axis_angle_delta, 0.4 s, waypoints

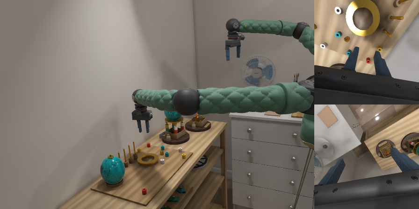R 726 -142 1329, 0 0 -100, 0 100 0, 110. L 875 560 1005, -1 -1 -100, 88 48 -1, 36. Base. Camera -373 1497 1644, 73 -62 -30, -67 -74 -9

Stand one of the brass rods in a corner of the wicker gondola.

right position: 0.0 0.0 0.0
left position: 3.4 6.5 -3.0; rotation: 0.71 -0.70 0.05 0.4
base: 0.0 0.0 0.0
